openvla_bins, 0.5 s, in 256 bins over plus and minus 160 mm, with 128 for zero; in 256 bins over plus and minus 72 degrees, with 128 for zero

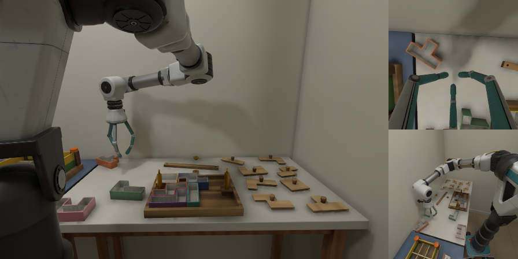R -324 105 851, 1 95 30, 89 13 -43, 30, tips 0 -21 200, 18 11 200, -19 11 199. Base. Camera 382, -1 -97 -24

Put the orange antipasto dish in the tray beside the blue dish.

100 145 145 128 132 129 44 128 128 128 128 128 128 128 128 128 128 128 128
